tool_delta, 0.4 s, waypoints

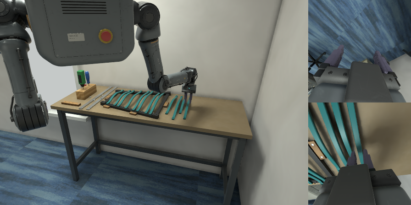R 244 576 1255, 0 100 0, 96 0 -27, 24. L -621 508 888, 0 100 0, 93 0 38, 94. Base. Camera 641, 0 42 91, 100 0 0

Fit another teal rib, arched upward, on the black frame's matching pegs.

R523500537499500501500 L500500500 B500500500
